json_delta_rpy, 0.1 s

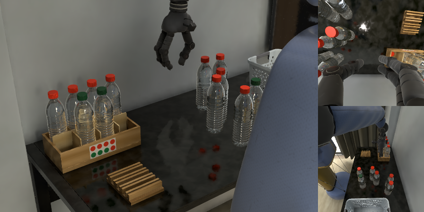R 714 -203 1039, 3 7 -100, 14 99 8, 40, tips 0 -32 177, 15 30 178, -15 31 178. Camera -353 852 1643, 65 -60 -46, -68 -73 -2

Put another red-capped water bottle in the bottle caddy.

{"arm": {"position": {"x": -17.6, "y": -21.0, "z": -2.3}}}
